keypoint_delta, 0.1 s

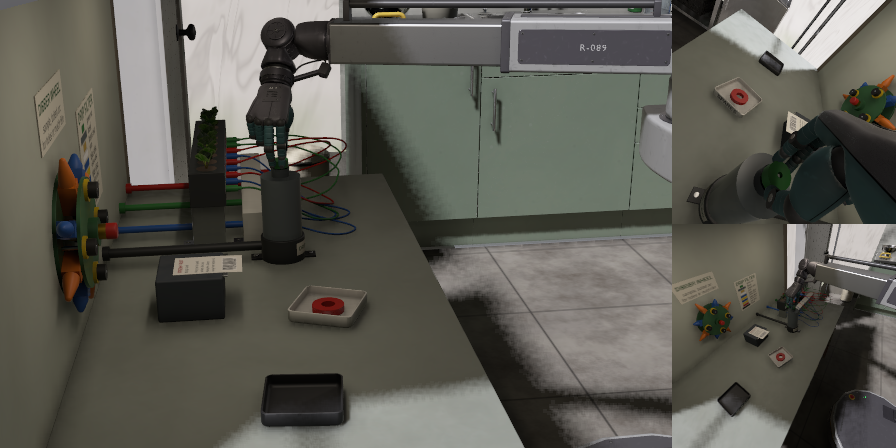R -115 490 1755, -1 100 0, -17 0 -99, 23, tips 16 28 122, 24 67 123, 6 66 123, -8 28 64, -17 31 56. Camera 1486, -1 33 94, 100 2 0

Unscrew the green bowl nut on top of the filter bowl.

R498499500496501504509500494t500499500i500501500m500501500r500500501l501500501
